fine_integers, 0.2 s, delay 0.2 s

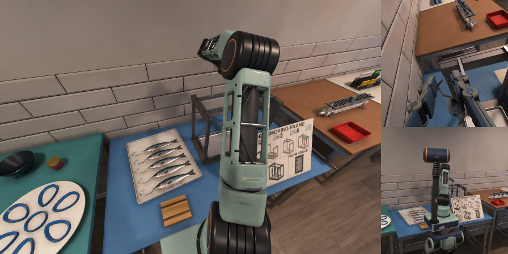R 602 -408 398, 2 -83 -55, -100 -2 -1, 29. Base. Head -19 44. Camera -2 108 743, 68 -24 -69, -33 -94 0
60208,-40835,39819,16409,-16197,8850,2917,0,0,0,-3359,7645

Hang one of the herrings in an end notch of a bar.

57339,-40854,37918,16388,-16201,8841,2561,-8,3,0,-3356,7646
